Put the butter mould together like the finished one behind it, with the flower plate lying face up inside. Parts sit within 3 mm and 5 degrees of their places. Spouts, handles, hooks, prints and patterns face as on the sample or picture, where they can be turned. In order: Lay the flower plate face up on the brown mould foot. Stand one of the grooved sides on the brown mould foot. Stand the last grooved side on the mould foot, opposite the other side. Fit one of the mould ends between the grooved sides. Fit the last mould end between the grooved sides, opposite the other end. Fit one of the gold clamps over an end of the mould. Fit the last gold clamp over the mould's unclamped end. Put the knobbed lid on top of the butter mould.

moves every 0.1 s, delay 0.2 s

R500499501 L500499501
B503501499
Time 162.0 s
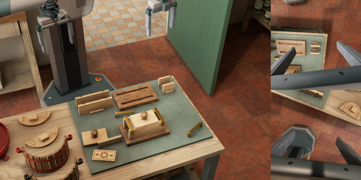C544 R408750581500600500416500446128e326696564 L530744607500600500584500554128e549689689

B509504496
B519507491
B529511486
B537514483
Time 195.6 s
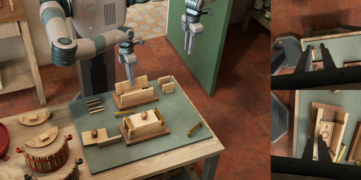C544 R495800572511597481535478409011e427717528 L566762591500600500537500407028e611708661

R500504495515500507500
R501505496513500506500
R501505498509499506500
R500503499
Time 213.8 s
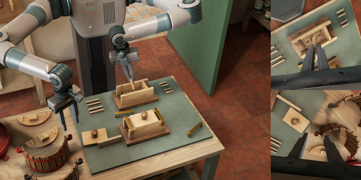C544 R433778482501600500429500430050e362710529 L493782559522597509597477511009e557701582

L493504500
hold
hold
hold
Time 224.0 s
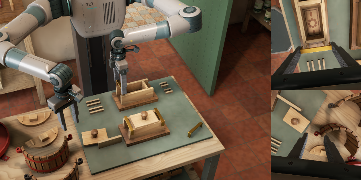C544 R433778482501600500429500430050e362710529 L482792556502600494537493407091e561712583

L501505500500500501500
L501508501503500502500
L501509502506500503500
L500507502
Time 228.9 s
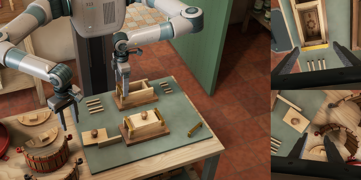C544 R433778482501600500429500430050e362710529 L485791554499600499533500406110e564712585

L553493471500520500500
L556494470500521500500
L556496469500521499500
L556497469499521499500e516503513
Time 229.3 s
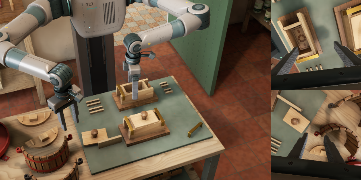C544 R433778482501600500429500430050e362710529 L499788546499600500514500401110e572712591

L555499469499521499500e513503511
L556500469499521499500e511502510
L556502469499521500500
L556504469499521500500
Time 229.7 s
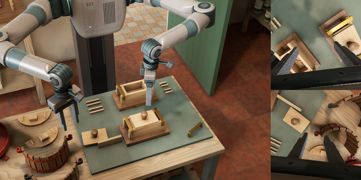C544 R433778482501600500429500430050e362710529 L519787535499600501489501401110e579713596

L556507469499521500500
L555511469499521499500
L555515468499521499500
L555520468499521499500
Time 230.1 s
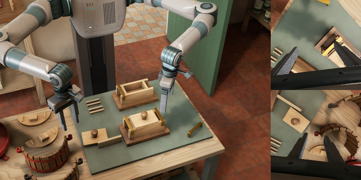C544 R433778482501600500429500430050e362710529 L538788524499600501465500406110e582715598

L552522470499521499500e486516487
L547523474499519499500e484514486
L538521479498515499500
L527518484498511499500
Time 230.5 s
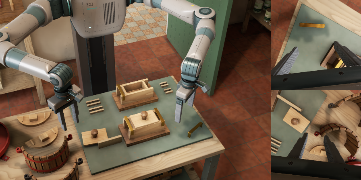C544 R433778482501600500429500430050e362710529 L558795514499600501443500418110e579721596

L517513490499507499500
L508507495
hold
hold
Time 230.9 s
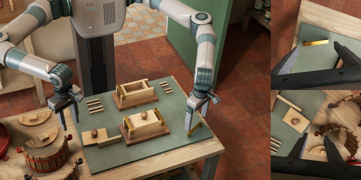C544 R434778482501600500429500430050e362710529 L569802507499600501431500428110e575725592

hold
hold
hold
L499506502499500500500
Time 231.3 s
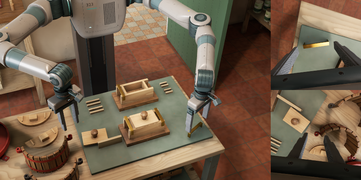C544 R433778482501600500429500430050e362710529 L570802507500600500430500429110e575725592

L499514503
L499523503
L500526502
L500522501
L499515501
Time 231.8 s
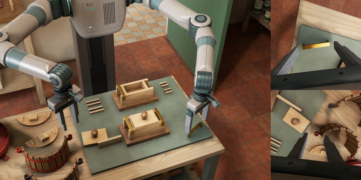C544 R433778482501600500429500430050e362710529 L570806507500600500430500429110e575727592

L499506501
L499501502500500500470
hold
L500499502
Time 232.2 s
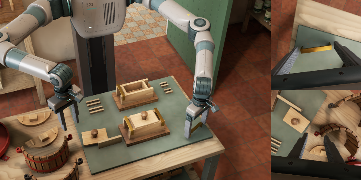C544 R434778482501600500429500430050e362710529 L569813507500600500430500429110e574731592

hold
L500498501
L500494501
L499489502
L494484508500497500500
L487481518500492499500
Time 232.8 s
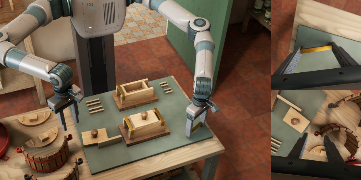C544 R433778482501600500429500430050e362710529 L570813507500600500430500429091e574731592

L476479532500484499500e522483518
L466478544501478499500e525482522
L460477552502474500500e524481522
L457478555503472501500
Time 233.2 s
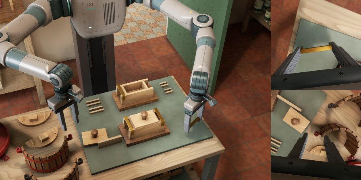C544 R433778482501600500429500430050e362710529 L566807511501600500436500423091e579727596

L456478555503471501500
L456478555503471500500
L456479555503472500500e509487511
L456480554503472500500e507487509
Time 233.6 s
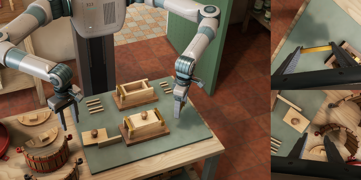C544 R433778482501600500429500430050e362710529 L551800529501600501464502407091e588721604

L456482554502472501500e505488507
L456484554502472501500e502490504
L456488555503472501500
L457492553503473501500
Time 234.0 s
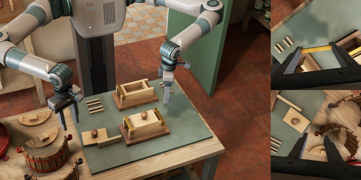C544 R433778482501600500429500430050e362710529 L536793547501600503497503400091e591716609

L464497544503477501500
L473500532502483501500
L485501519502490501500
L493501509
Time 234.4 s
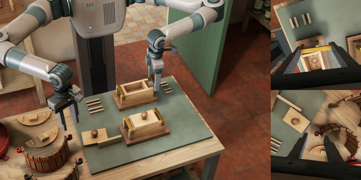C544 R433778482501600500429500430050e362710529 L521790564499600505528505404091e591714609

hold
hold
hold
hold
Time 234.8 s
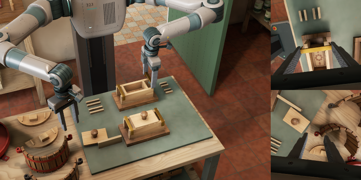C544 R434778482501600500429500430050e362710529 L517791569498600507536507407091e591714609

hold
L500501501
L499503501
L499505501
L499505502
L499504503
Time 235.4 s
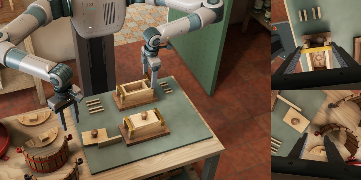C544 R433778482501600500429500430050e362710529 L517791568497600507536507407091e591715609

L499503504499500500500
L500504503
L500505502498500500500
L501508501496500499500
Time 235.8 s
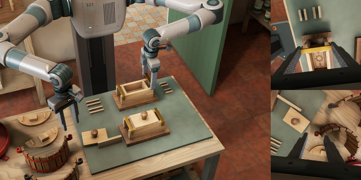C544 R433778482501600500429500430050e362710529 L517793569497600507536507407091e591716608

L500509501494500498500
L500508502495500498500
hold
hold
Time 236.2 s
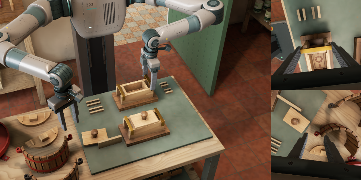C544 R433778482501600500429500430050e362710529 L517795569499600502536503407091e591717609

hold
hold
L499507504
L499511505500500501500
L499515506
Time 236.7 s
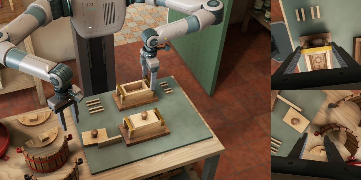C544 R433778482501600500429500430050e362710529 L517796569500600500536500407091e591717609

L499516505
hold
L500508504
L500506502e498501498
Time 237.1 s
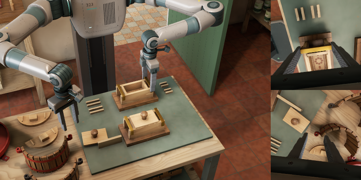C544 R433778482501600500429500430050e362710529 L516799569499600499536499407091e592720609

L501505500
L501503500
L501500501
L501500501
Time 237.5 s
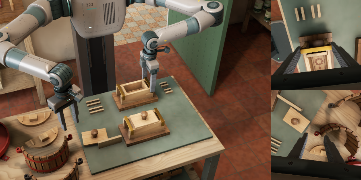C544 R433778482501600500429500430050e362711529 L516799569499600499536500407091e591719609

hold
hold
L500500501500500500514
hold
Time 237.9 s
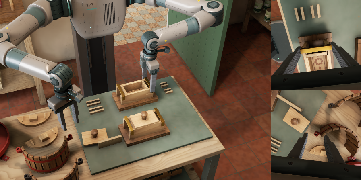C544 R433778482501600500429500430050e362711529 L517799569499600499536500407091e591719609

L500500501
hold
R501500502 L500497501
R504504504 L500487501
R510509507 L501477502
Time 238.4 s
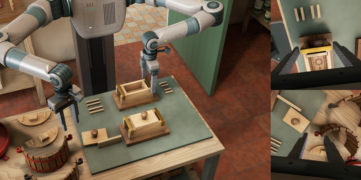C544 R434778482501600500429500430050e362711529 L517800569499600500536500407105e591719609

R518515513 L506470505
R526519517 L513470509
R531523520 L524472516
R533525521 L533476522
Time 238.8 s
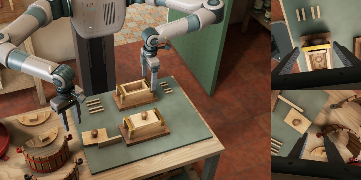C544 R436781484501600500429500430050e363712528 L517794570499600499536500407105e592715610

R533526522 L544480529
R532525521 L552482533e531492560
R526522517 L556484536
R519518513 L556486537501500499500
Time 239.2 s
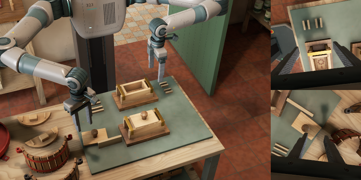C544 R447789490500600500429500430050e369716526 L527785576499600499536500407105e599711622

R510511507 L551489534
L544490529
R500501501 L534492521
L523493515
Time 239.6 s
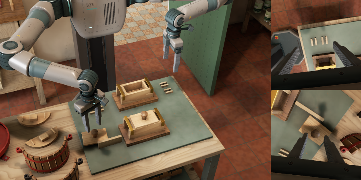C544 R455796495500600500429500430050e375719525 L546780588499600499536500407105e609710646

L513496509
L505498504500500499500
hold
hold
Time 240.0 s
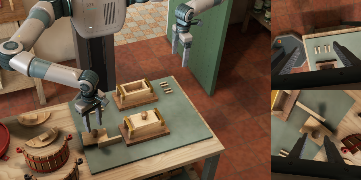C544 R455797496500600500429500430050e375720525 L556778595499600500536500407105e612712659

hold
hold
hold
L498499501
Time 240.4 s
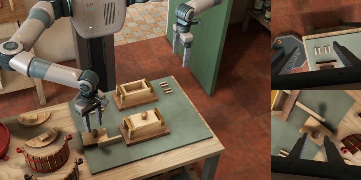C544 R455797496500600500429500430050e375720525 L556778595500600500536500407105e612712659

hold
R499499500 L498499500
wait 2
R499499501 L499499501
R499500501
R499506502
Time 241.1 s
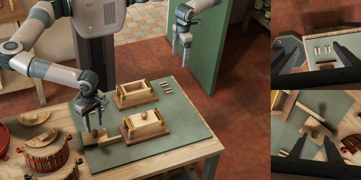C544 R455797495500600500429500430050e375720525 L556778595500600500536500407105e612712659

R498515502
R498523502500500501500
R498527501
R499523500e505509499
R500515500
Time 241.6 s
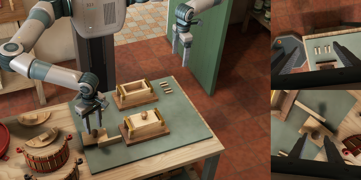C544 R454801496500600500429500430050e375722525 L556778595500600500536500407105e612712659

hold
hold
hold
R499499501500500499470
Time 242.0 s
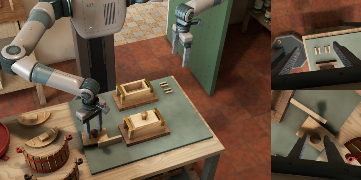C544 R455808495499600500429500430050e376724525 L556778595500600500536500407105e612712659

hold
hold
hold
R499496501
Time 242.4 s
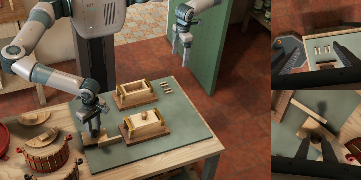C544 R455808495500600500429500430031e376724525 L556778595500600500536500407105e612712659

R499489501
R499481501
R499473501
R501469504
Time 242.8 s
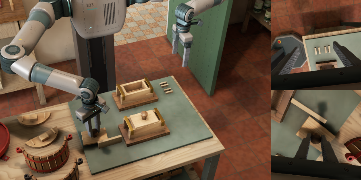C544 R454806496500600500429500430031e375724525 L556778595500600500536500407105e612712659

R505467508500500501500
R511468517501499501500
R518468527
R526470538502498501500
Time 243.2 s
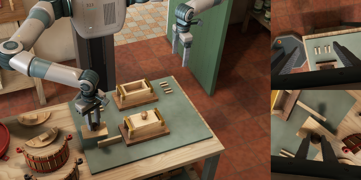C544 R455796497500600500429500430031e375719525 L556778595500600500536500407105e612712659

R532471547502498502500
R535475552502497502500
R537478554502497502500e535483498
R537483555502497501500
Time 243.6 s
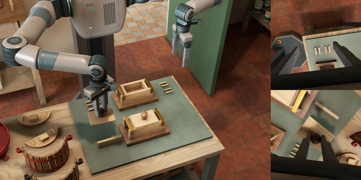C544 R464786510498600502430500428031e381713524 L556778595500600500536500407105e612712659

R537487555502497502500
R537492555502497502500
R537495555502497502500
R537499555502497501500
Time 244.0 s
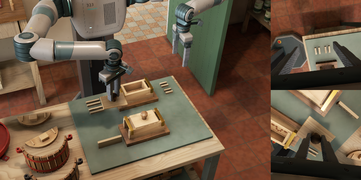C544 R477780529496600503433499426031e393708524 L556778595500600500536500407105e612712659

R537502555502497501500
R535505552502497501500e549500507
R531508547502498501500
R525509537501498501500
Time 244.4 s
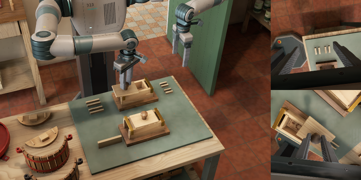C544 R490780548493600505436499423031e410707525 L556778595500600500536500407105e612712659

R517511528
R510509517501499500500
R504505509
hold
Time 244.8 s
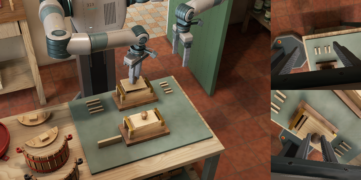C544 R499784561491599506437499422031e424708528 L556778595500600500536500407105e612712659

hold
hold
R499501500
R499503500
R500504500
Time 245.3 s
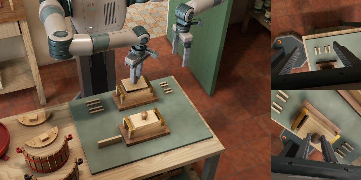C544 R500785562492599506438500422031e426709529 L556778595500600500536500407105e612712659

R500504500
R500504500
R500504500499500499500
R499505500497500496500
